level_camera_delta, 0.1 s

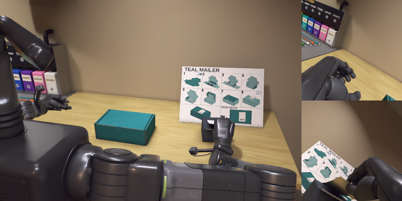R 280 494 862, 25 37 89, 9 -93 36, 0, tips 15 42 124, 22 52 126, 4 52 126, -12 48 120, -27 49 109. L -398 447 987, 70 47 54, 53 15 -83, 31, tips 15 -24 125, 21 -70 126, 4 -70 126, -12 -70 122, -28 -73 109. Base. Camera 608, -1 40 92, 100 2 0

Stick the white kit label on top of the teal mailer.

R496463488500500500500t502519492i498487495m501493497r500500500l500500500 L500500500500500500501t500500500l500500500 B500500500
